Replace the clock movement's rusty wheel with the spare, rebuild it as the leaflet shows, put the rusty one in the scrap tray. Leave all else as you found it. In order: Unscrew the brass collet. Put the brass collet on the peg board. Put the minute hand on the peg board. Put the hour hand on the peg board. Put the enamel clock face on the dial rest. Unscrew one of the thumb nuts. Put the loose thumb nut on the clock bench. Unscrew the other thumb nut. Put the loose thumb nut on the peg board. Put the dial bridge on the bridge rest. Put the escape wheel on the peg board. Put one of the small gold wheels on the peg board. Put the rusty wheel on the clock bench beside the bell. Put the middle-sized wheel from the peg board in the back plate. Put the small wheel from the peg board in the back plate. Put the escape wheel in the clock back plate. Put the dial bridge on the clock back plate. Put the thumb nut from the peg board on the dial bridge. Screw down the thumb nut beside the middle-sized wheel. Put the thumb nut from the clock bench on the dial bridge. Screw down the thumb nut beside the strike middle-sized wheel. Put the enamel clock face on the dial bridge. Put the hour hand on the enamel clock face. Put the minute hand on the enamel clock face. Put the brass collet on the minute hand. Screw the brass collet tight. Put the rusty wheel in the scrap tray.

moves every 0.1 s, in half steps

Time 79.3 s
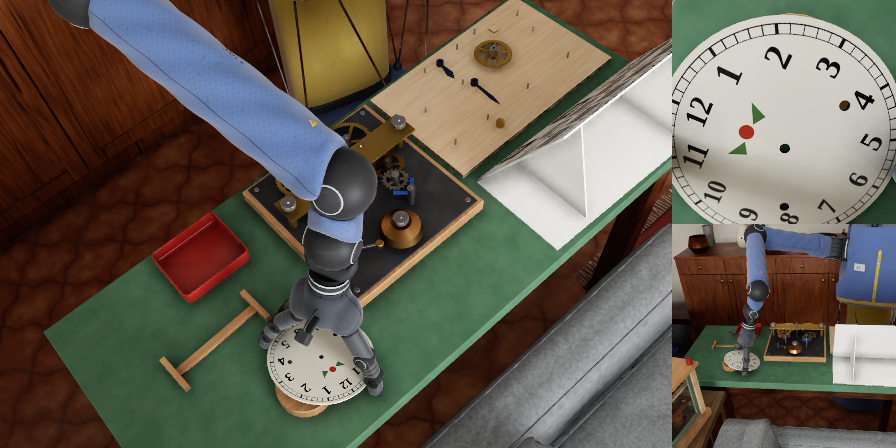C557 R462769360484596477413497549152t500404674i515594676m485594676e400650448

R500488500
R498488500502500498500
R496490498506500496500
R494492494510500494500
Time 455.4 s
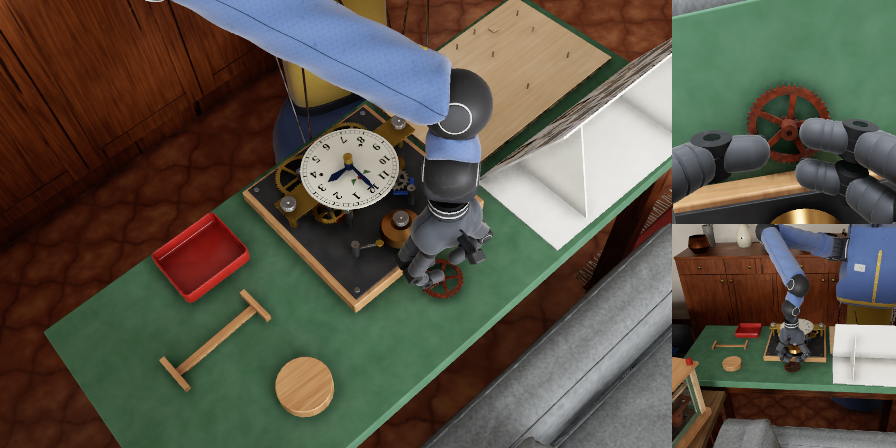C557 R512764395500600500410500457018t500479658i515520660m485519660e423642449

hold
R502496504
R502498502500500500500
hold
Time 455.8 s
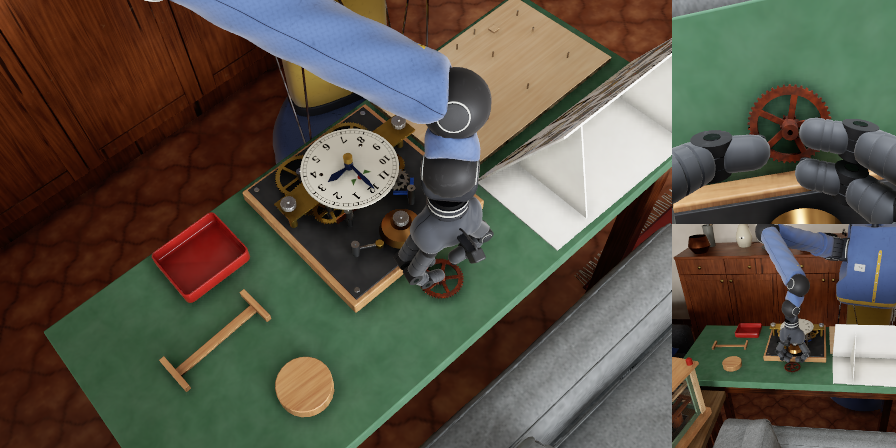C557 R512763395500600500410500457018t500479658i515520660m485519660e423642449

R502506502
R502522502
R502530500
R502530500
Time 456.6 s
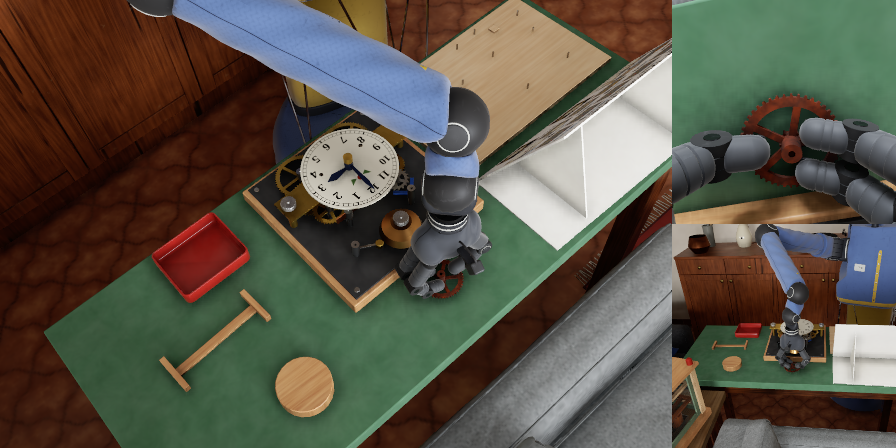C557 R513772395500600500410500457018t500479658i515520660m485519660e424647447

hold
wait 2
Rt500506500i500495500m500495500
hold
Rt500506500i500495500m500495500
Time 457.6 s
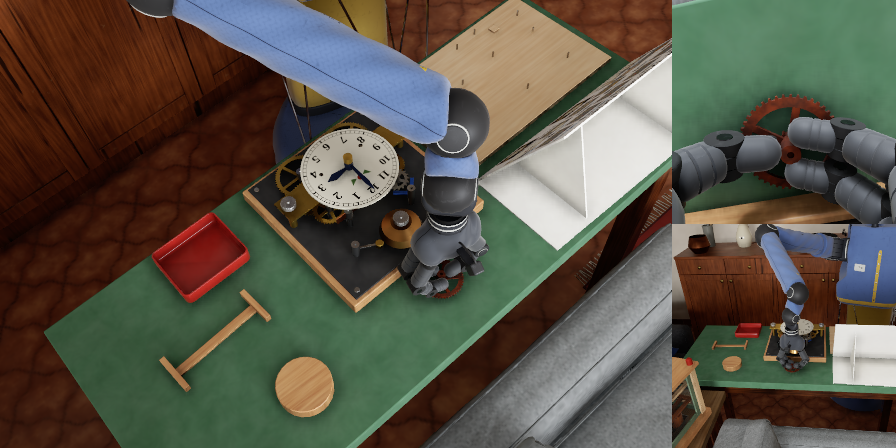C557 R513772395500600500410500457003t500487659i515512660m485512660e424647447

Rt500500499i500499499m500499499
hold
Rt500502499i500498499m500498499
Rm500497499
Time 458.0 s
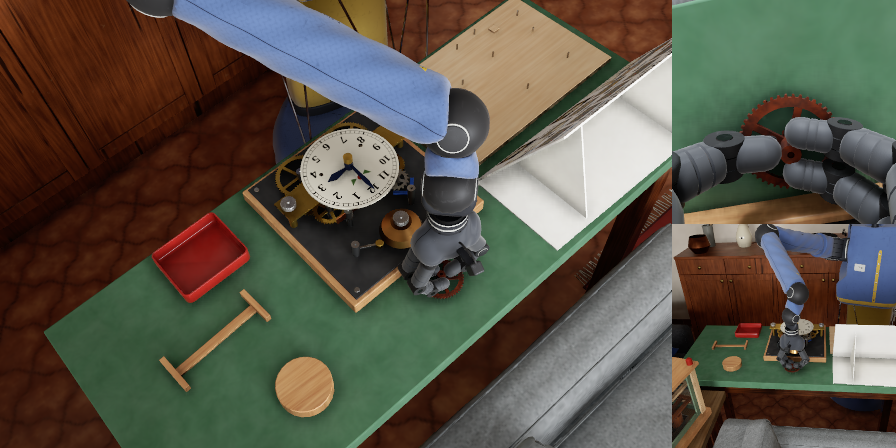C557 R513772395500600500410500457001t500487658i515510660m485511660e424647447

hold
hold
hold
R500484502
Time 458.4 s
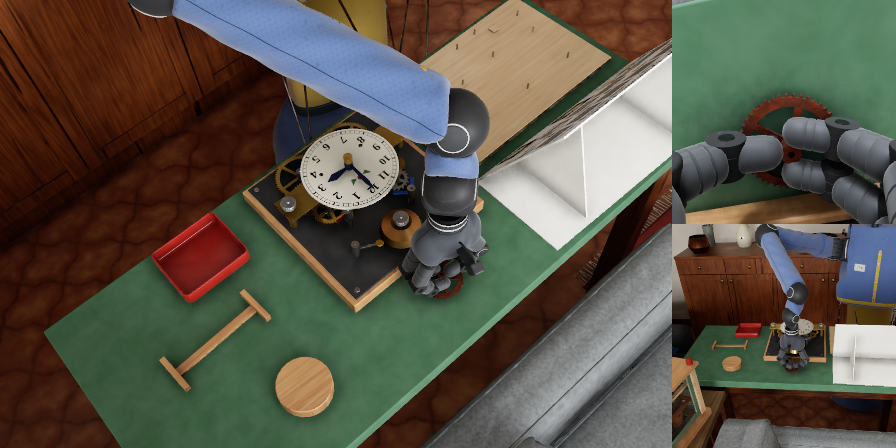C557 R513772395500600500410500457000t500488659i515508660m485510660e424647447

R500468502
R502452502
R502444504
R498436504
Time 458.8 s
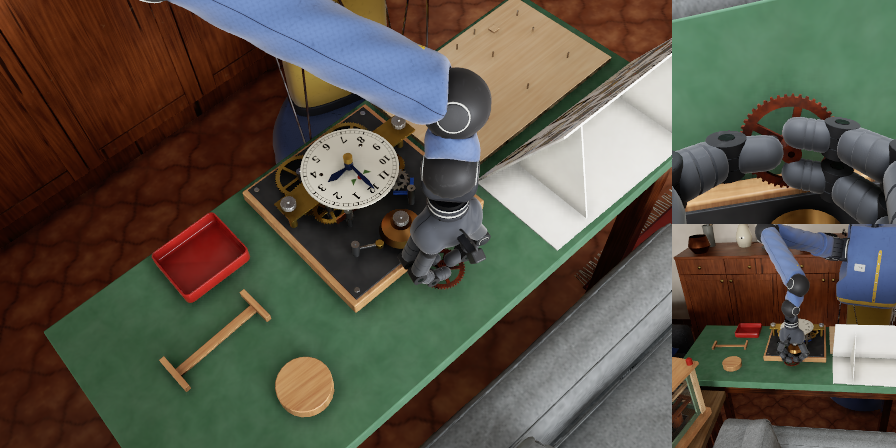C557 R513763395500600500410500457000t500488659i515508660m485510660e423642449

R494434504
R480452505t500502499
R464474506500502502500
R446490510500506502500
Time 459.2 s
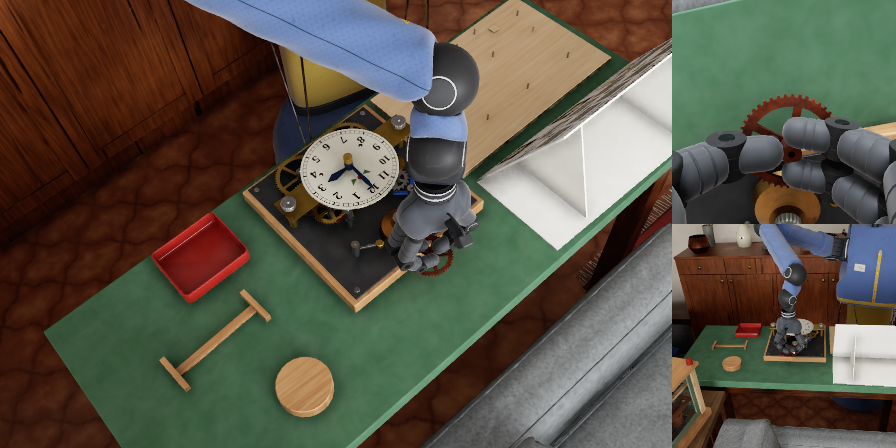C557 R508753396500600500409500458000t500488659i515508660m485510660e418637451

R433492513500506500500
R419488516500506500500e425494511
R407484518502508500500e417492514
R403482518502508500500
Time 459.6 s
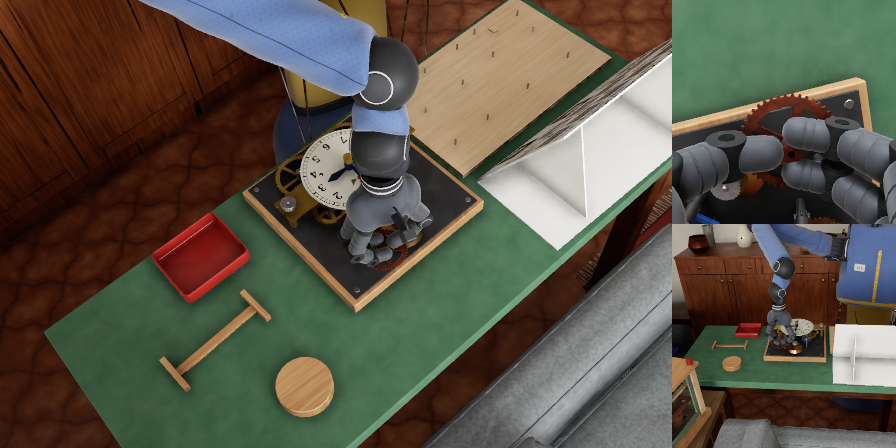C557 R490752399500600500407500463000t500488659i515508660m485510660e400634454

R401482518500508500500
R401482518500508502500
R401482518502508502500
R401482518502508502500e419502530
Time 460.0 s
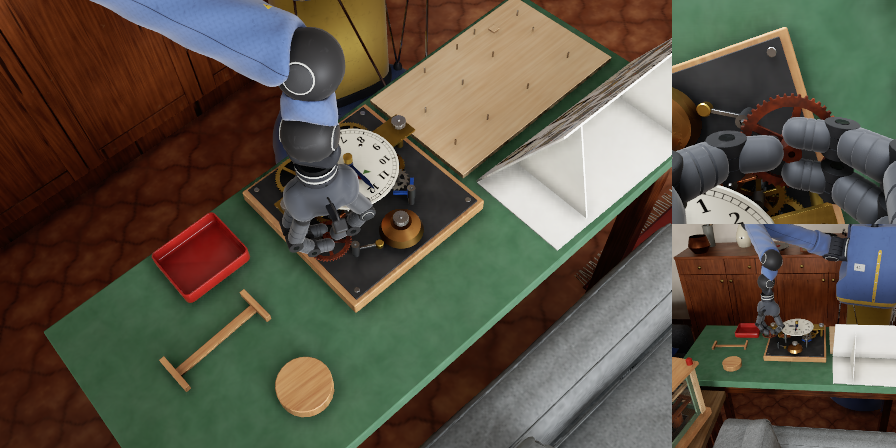C557 R468748402500600500405500468000t500488659i515508660m485510660e379635460

R399484518500508502500e418504532
R405488518500506502500e423510531
R409496516502506502500e427516529
R411510516502506502500e429524529
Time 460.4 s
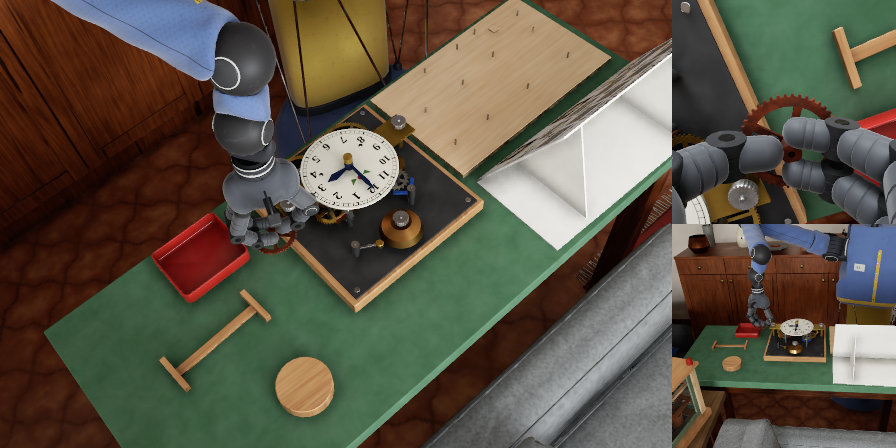C557 R446747405500600500404500474000t500488659i515508660m485510660e360636467

R411520516500506502500e429530529
R409528516500508502500e429536529
R407528518500508500500e428538533
R407528518500506500500e430540535
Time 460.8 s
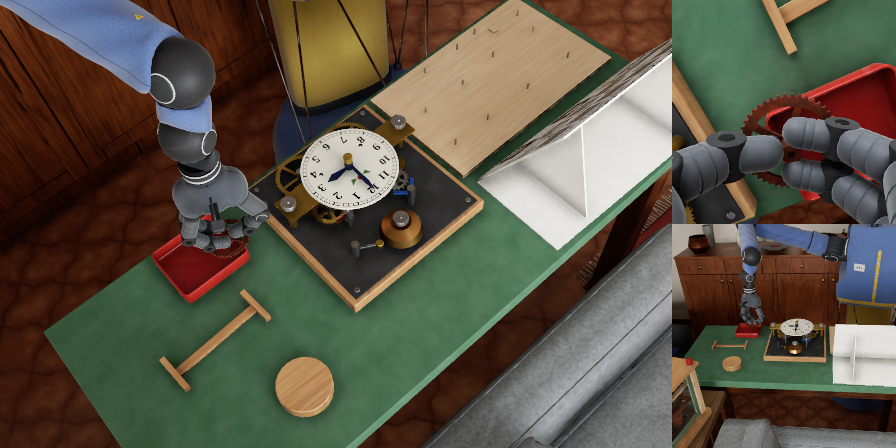C557 R425753409500600500402500479000t500488658i515508660m485510660e343643475

R413526516500506502500e439540531
R433520513500506502500e455532524
R456514510
R478506505500502502500
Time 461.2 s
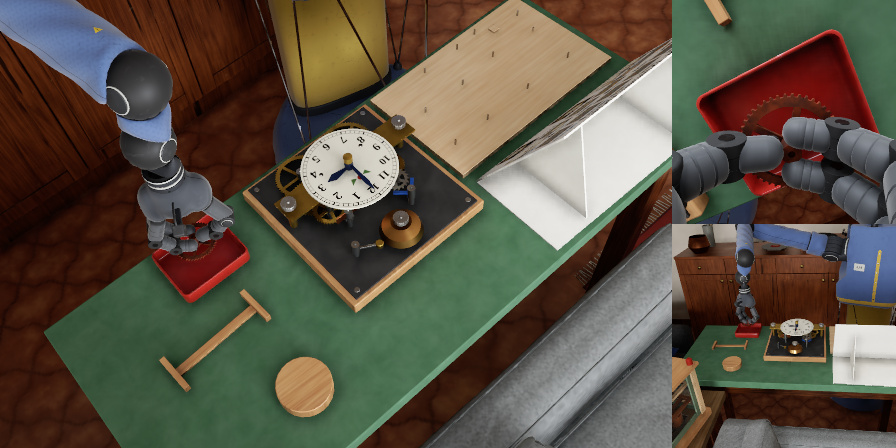C557 R410759411500600500402500482000t500488658i515508660m485510660e331650482

hold
hold
hold
R502510498
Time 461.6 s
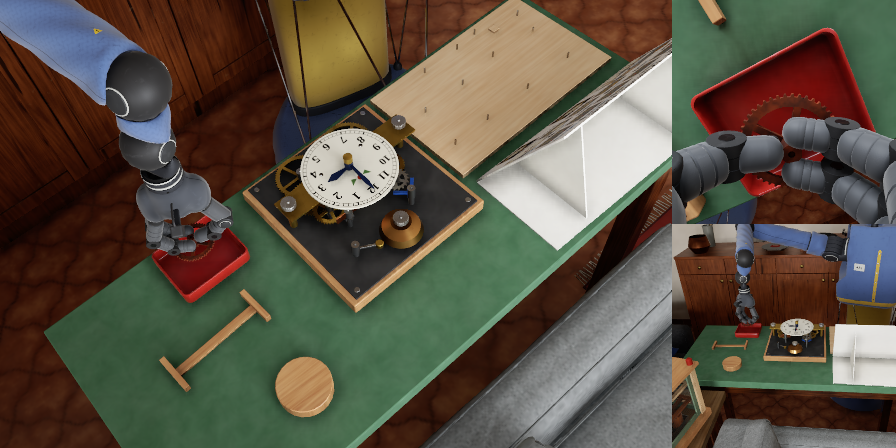C557 R409759411500600500401500483000t500488658i515508660m485510660e331650482

R502524494
R502530496
R504528498
R502526502
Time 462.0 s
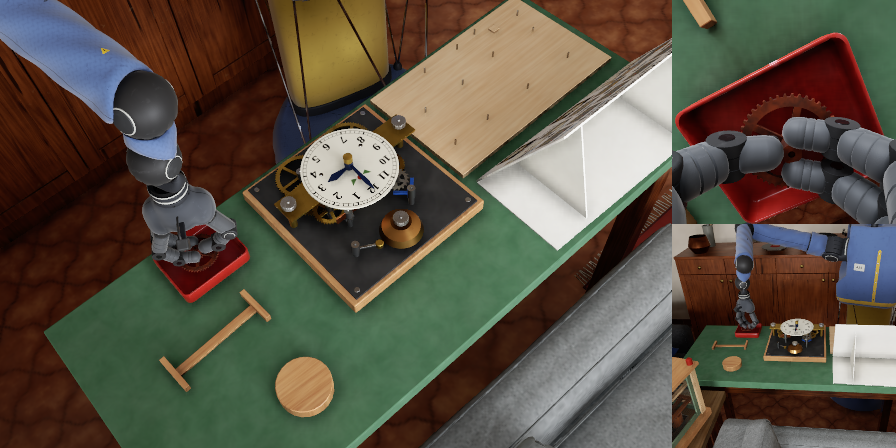C557 R410766410499600500401500483000t500488658i515508660m485510660e333653480

R502522504
R502512504
hold
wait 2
R500496502
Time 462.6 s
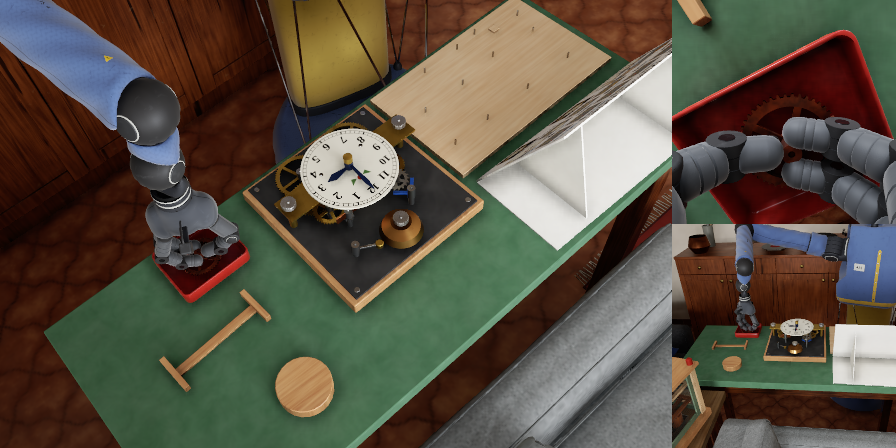C557 R410769410500600500401500483000t500488658i515508660m485510660e333654479

hold
R500496500
hold
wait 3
R502498504
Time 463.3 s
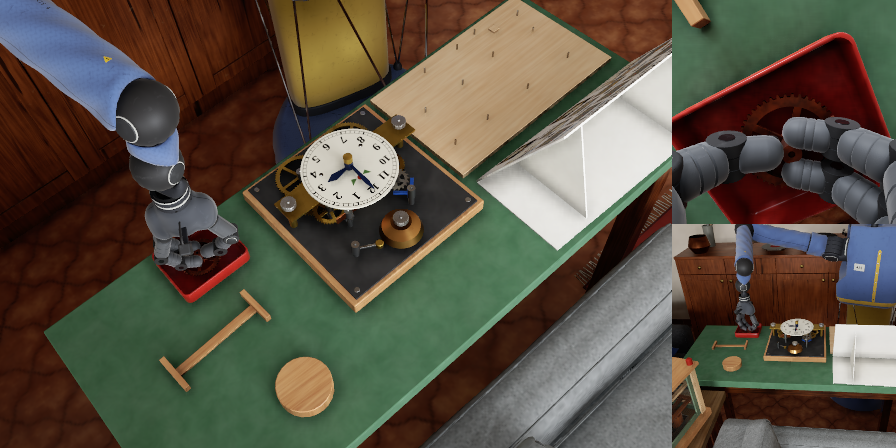C557 R409769409500600500401500483000t500488658i515508660m485510660e333654479

R502500504
R500500502
R500500502
R502502502
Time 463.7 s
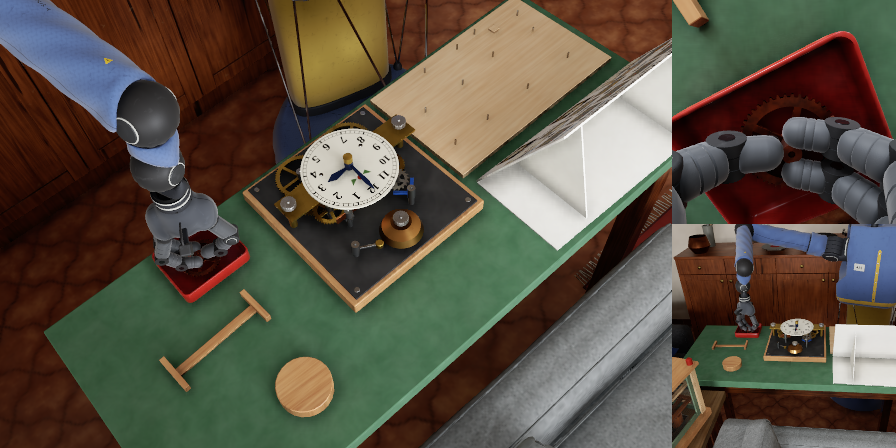C557 R409770410500600500401500483000t500488658i515508660m485510660e333655479

Re504498498
R500500502
R502500502
R502502504
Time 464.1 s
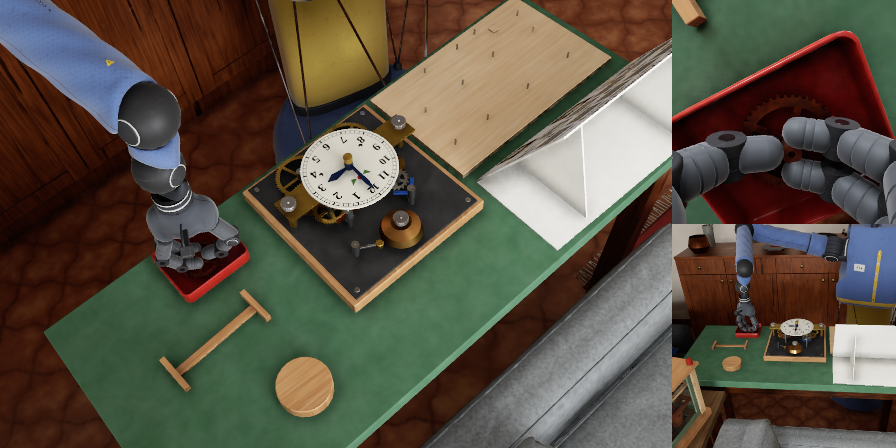C557 R410771410500600500401500483000t500488658i515508660m485510660e333654479

hold
R500496502
hold
hold
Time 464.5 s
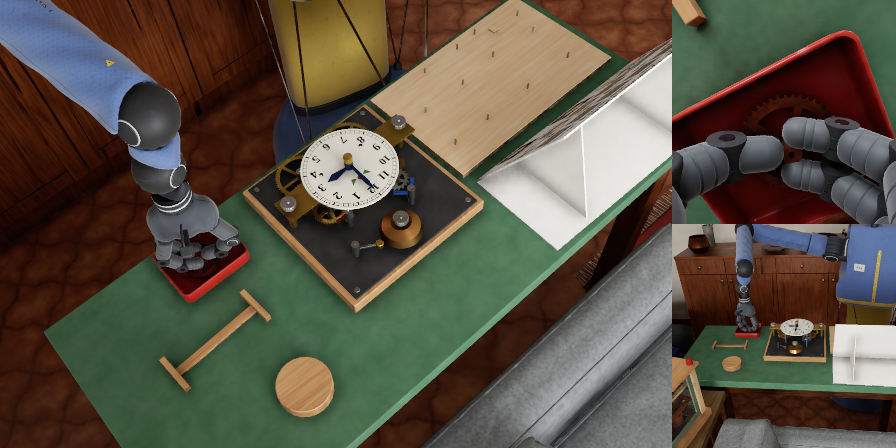C557 R409771410500600500401500483000t500488658i515508660m485509660e333654479

hold
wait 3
Rt500498500i500503500m500502500
Rt500495500i500507500m500506500
Rt500493500i500509500m500508500
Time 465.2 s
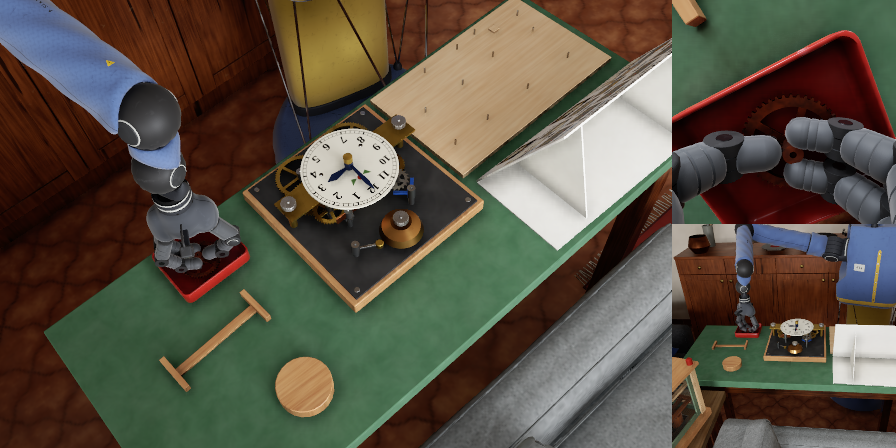C557 R409771410500600500401500483004t500485658i515512660m485512660e333654479

Ri500508500m500508500
Rm500505500
Rm500502500
hold
Rm500499500
Ri500499500
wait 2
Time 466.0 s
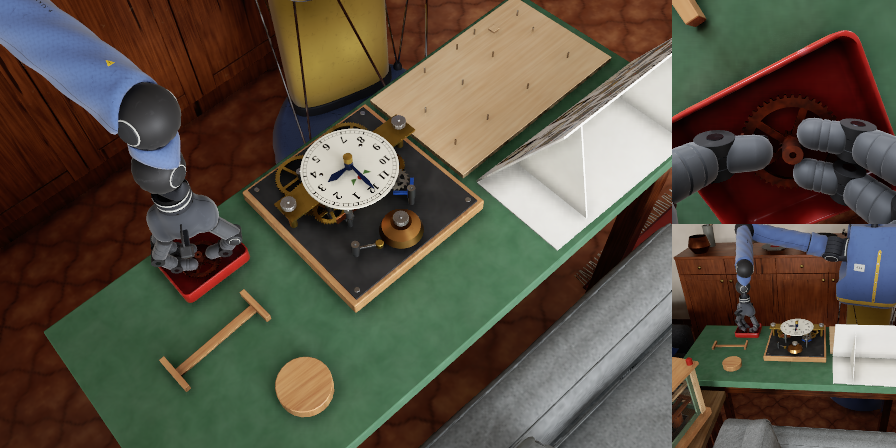C557 R409771410500600500401500483014t500481658i515518660m485518660e333654479

R502476502
R502456502
R500450504
R500454504
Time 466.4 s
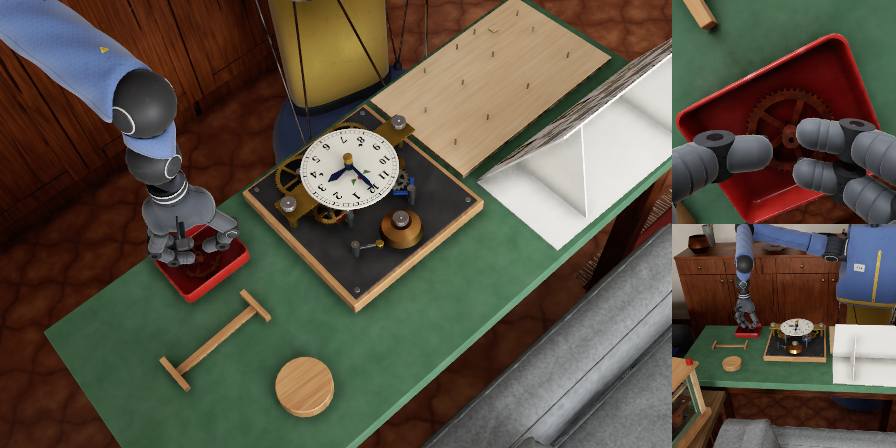C557 R409764410500600500401500483014t500481658i515517660m485517660e332652480

R502472502
R502490502
hold
hold
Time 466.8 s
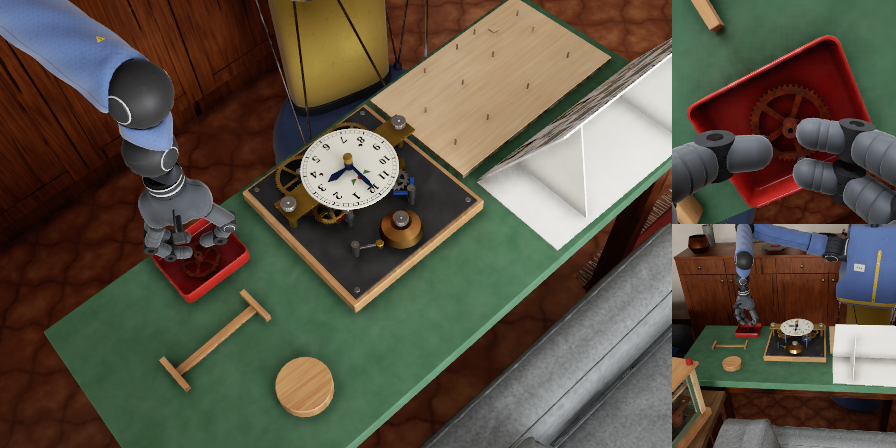C557 R409761410500600500401500483014t500481658i515517660m485517660e332651481

R502480502t500496500i500505500m500505500
R502460502t500487500i500513500m500513500
R502442502t500482504i500521507m500521507e502478508
R500428502t500481512i500521516m500521516e504470510
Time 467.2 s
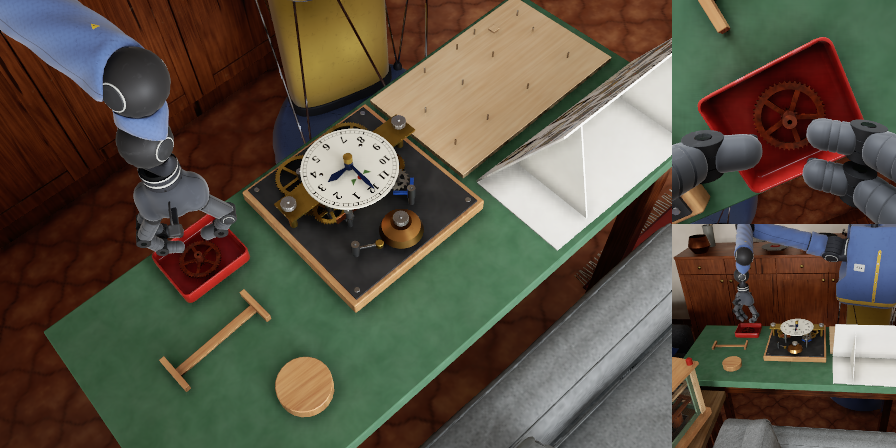C557 R409756410500600500401500483028t500474659i515524660m485524660e332649482

R502422502t500475517i500527517m500526516
R502426502t500470514i500527511m500527511
R500442502t500468507i500528504m500529504e510474504
R500458502t500470502i500529501m500529501e510474504
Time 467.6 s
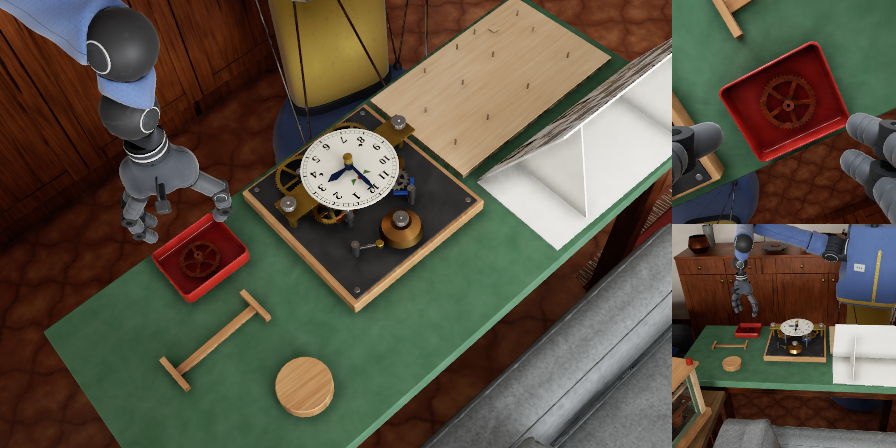C557 R409739410500600500401500483100t500437677i515560678m485560678e333642485

R502478502t500472500i500526500m500526500e508486500
R502492502t500484501i500521500m500521500
Rt500492500
Rt500496500i500505500m500505500
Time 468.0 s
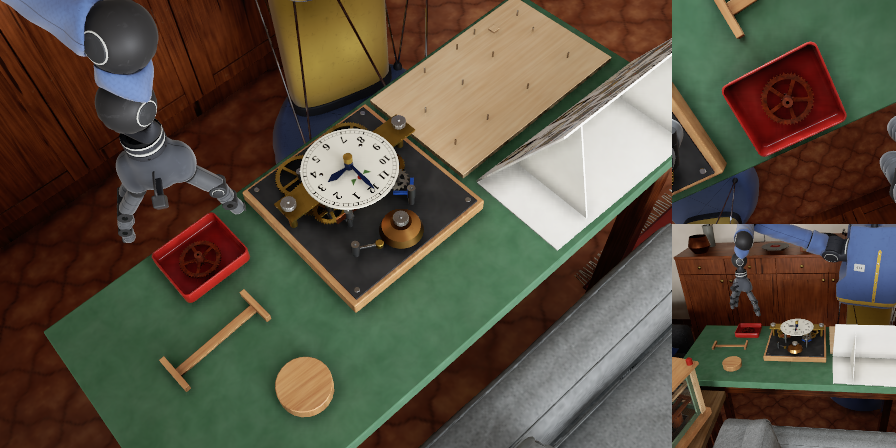C557 R409737409500600500401500483152t500411678i515589678m485590678e334640485

Rt500497499
hold
R502496504
R504496504
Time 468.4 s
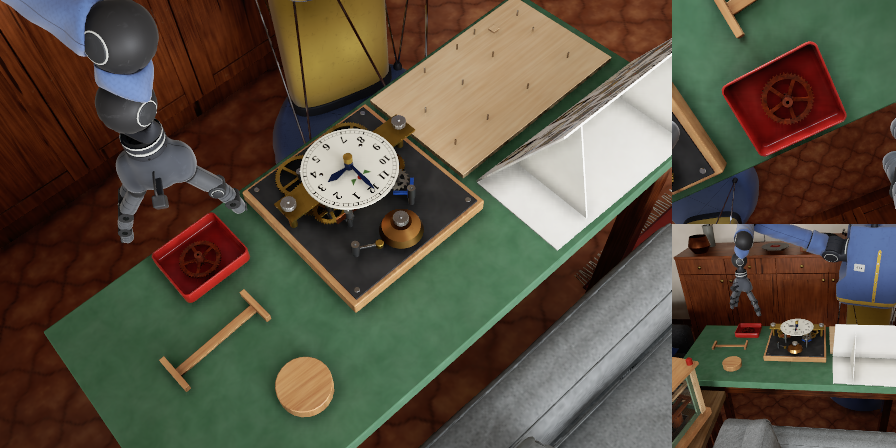C557 R410737410500600500401500483152t500409677i515590678m485591678e334640485

Rt500499500
hold
hold
hold
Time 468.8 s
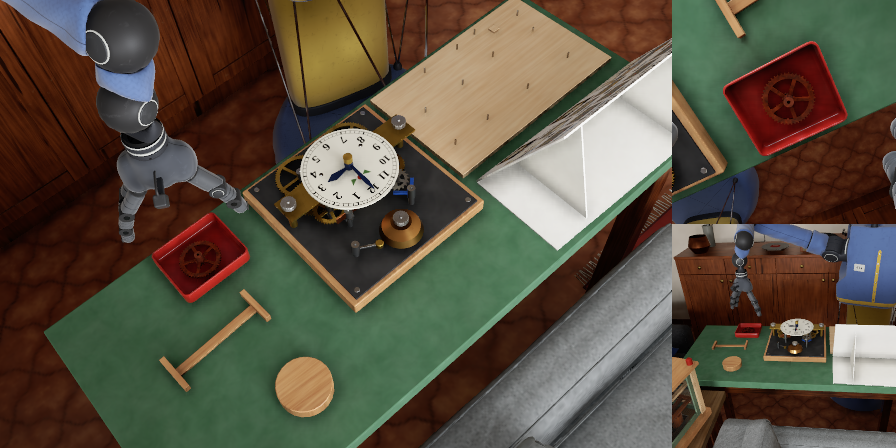C557 R410737410500600500401500483152t500408677i515590678m485591678e334640485

hold
hold
hold
hold
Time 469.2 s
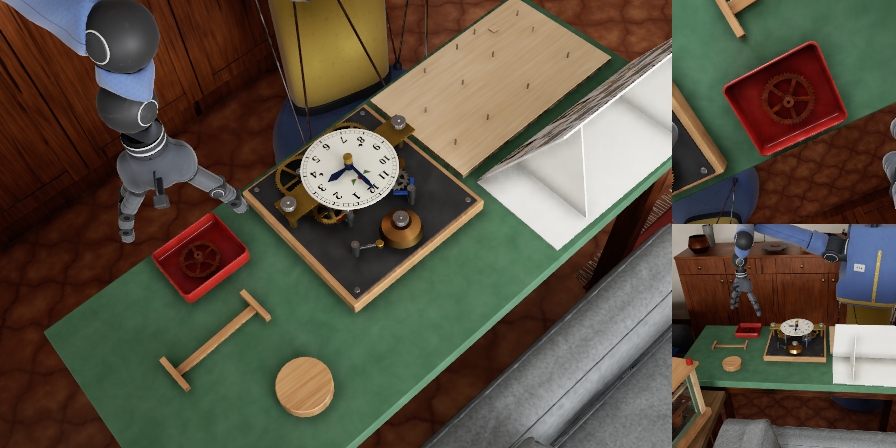C557 R410737410500600500401500483152t500408677i515590678m485591678e334640485

done
